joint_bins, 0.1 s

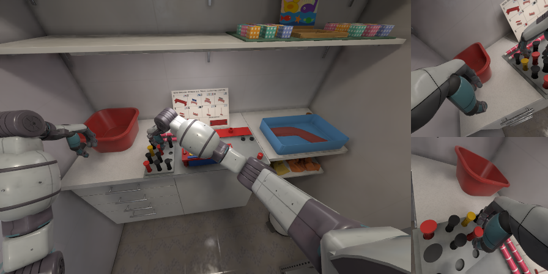R joints 57 8 -54 85 36 -73 14, 716 181 974, -1 -1 -100, 75 66 -1, 40, tips 21 28 153, 30 89 154, 6 88 154. L joints 29 29 15 113 33 -102 -1, 616 459 1091, -1 0 -100, -100 1 1, 43, tips 21 -26 153, 30 -89 155, 6 -90 154. Torso joints 564. Base. Head -8 42. Camera 117 -12 1551, 73 -10 -67, -14 -99 0

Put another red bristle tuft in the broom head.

128 128 128 128 128 128 128 86 128 128 128 128 128 128 128 128 128 128 128 128 128 128 128 128 92 128 128 128 128 128 128 128 128 128 128 128 128 128 128 128
